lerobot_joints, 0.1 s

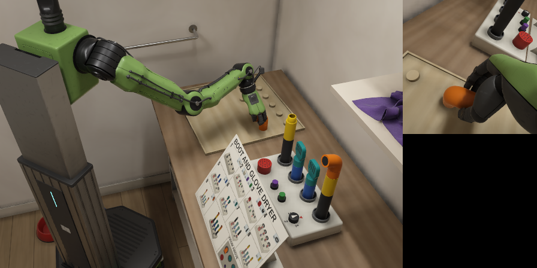R joints 33 32 60 -96 117, 527 -522 83, 31 3 -95, -63 -74 -23, 35, tips 15 18 125, 24 69 125, 7 69 125, -10 40 66. Torso joints 787. Base. Camera -750 -976 1187, 65 37 -67, 48 -87 -2
{"j1.pos": 32.9, "j2.pos": 32.1, "j3.pos": 59.6, "j4.pos": -96.3, "j5.pos": 116.9, "grip.pos": 37, "thumb_x.pos": 15.0, "thumb_y.pos": 18.3, "thumb_z.pos": 124.7, "index_x.pos": 24.0, "index_y.pos": 68.7, "index_z.pos": 125.3, "middle_x.pos": 6.8, "middle_y.pos": 68.5, "middle_z.pos": 125.1, "ring_x.pos": -9.9, "ring_y.pos": 40.4, "ring_z.pos": 65.8, "t1.pos": 786.7, "forward.pos": 0.0, "left.pos": 0.0, "turn_left.pos": 0.0}

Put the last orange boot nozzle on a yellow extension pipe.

{"j1.pos": 33.0, "j2.pos": 32.1, "j3.pos": 59.6, "j4.pos": -96.3, "j5.pos": 116.9, "grip.pos": 19, "thumb_x.pos": 16.0, "thumb_y.pos": 32.3, "thumb_z.pos": 121.7, "index_x.pos": 23.0, "index_y.pos": 64.7, "index_z.pos": 124.3, "middle_x.pos": 5.8, "middle_y.pos": 60.5, "middle_z.pos": 123.1, "ring_x.pos": -9.9, "ring_y.pos": 40.4, "ring_z.pos": 64.8, "t1.pos": 786.7, "forward.pos": 0.0, "left.pos": 0.0, "turn_left.pos": 0.0}
